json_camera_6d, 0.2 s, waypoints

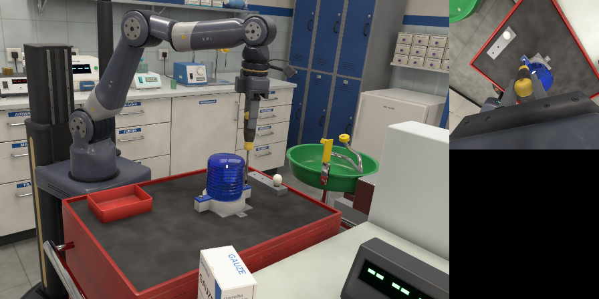R 65 -71 992, -7 94 34, 20 35 -92, 31. Camera 1358, 7 -94 -33
{"arm": {"position": [0.065, -0.071, 0.992], "rotation": [0.977, -0.002, 0.214, 0.201, 0.349, -0.915], "gripper": 0.031}}

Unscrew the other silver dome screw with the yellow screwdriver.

{"arm": {"position": [0.066, -0.068, 0.990], "rotation": [0.756, -0.162, 0.634, 0.650, 0.295, -0.700], "gripper": 0.022}}
